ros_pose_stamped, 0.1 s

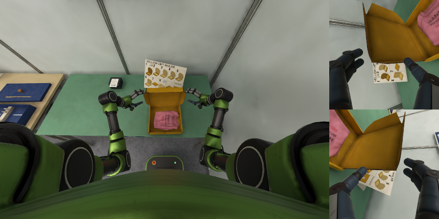R 555 -177 334, 50 79 -35, 23 27 93, 77, tips 0 -46 146, 12 49 147, -12 49 147. L 544 164 334, 54 -76 -36, -25 26 -93, 85, tips 0 51 146, 12 -52 147, -12 -51 147. Base. Head 0 62. Camera 97 0 993, 47 0 -88, 0 -100 0
right_pose: {position: {x: 0.5548, y: -0.1767, z: 0.3343}, orientation: {x: 0.250, y: 0.784, z: 0.550, w: 0.144}}
right_gripper: {position: 0.0772}
right_thumb: {thumb_x: 0.0000, thumb_y: -0.0457, thumb_z: 0.1459}
right_index: {index_x: 0.0115, index_y: 0.0486, index_z: 0.1472}
right_middle: {middle_x: -0.0115, middle_y: 0.0486, middle_z: 0.1472}
left_pose: {position: {x: 0.5435, y: 0.1637, z: 0.3342}, orientation: {x: -0.272, y: 0.777, z: -0.544, w: 0.160}}
left_gripper: {position: 0.0851}
left_thumb: {thumb_x: 0.0000, thumb_y: 0.0510, thumb_z: 0.1460}
left_index: {index_x: 0.0115, index_y: -0.0516, index_z: 0.1469}
left_middle: {middle_x: -0.0115, middle_y: -0.0508, middle_z: 0.1468}
base: {forward: 0.0000, left: 0.0000, turn_left: 0.000}
head: {pan: -0.001, tilt: 1.081}

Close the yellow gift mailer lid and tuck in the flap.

right_pose: {position: {x: 0.5800, y: -0.1833, z: 0.3340}, orientation: {x: 0.268, y: 0.788, z: 0.540, w: 0.124}}
right_thumb: {thumb_x: 0.0000, thumb_y: -0.0472, thumb_z: 0.1455}
right_index: {index_x: 0.0115, index_y: 0.0474, index_z: 0.1471}
right_middle: {middle_x: -0.0115, middle_y: 0.0474, middle_z: 0.1471}
left_pose: {position: {x: 0.5671, y: 0.1731, z: 0.3345}, orientation: {x: -0.291, y: 0.781, z: -0.535, w: 0.140}}
left_gripper: {position: 0.0669}
left_thumb: {thumb_x: 0.0000, thumb_y: 0.0426, thumb_z: 0.1454}
left_index: {index_x: 0.0115, index_y: -0.0452, index_z: 0.1468}
left_middle: {middle_x: -0.0115, middle_y: -0.0444, middle_z: 0.1467}
base: {forward: 0.0001, left: 0.0000, turn_left: 0.000}
